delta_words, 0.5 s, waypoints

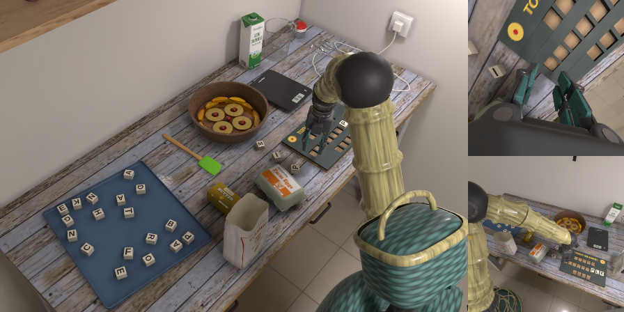R 316 1137 1105, 0 100 0, 95 0 -31, 40. Base. Camera 1217, 3 74 68, 100 -4 0

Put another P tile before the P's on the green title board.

R left 57 down 10 near 65 ccw 14 B500500500
